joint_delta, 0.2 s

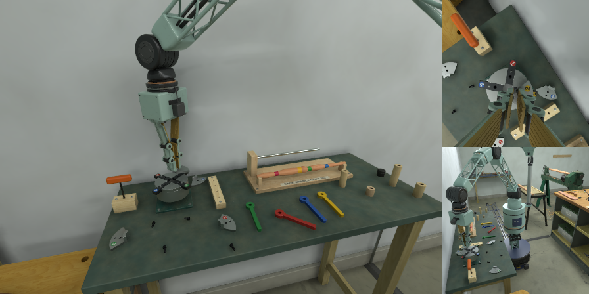R joints 38 43 80 -1 57 4, 735 -557 999, 0 -1 -100, -67 -74 1, 9. Torso joints 75. Base. Camera 699 93 1325, -17 -90 -40, -98 21 -4

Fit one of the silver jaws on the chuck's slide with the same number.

R499514486503507529491 B500500500
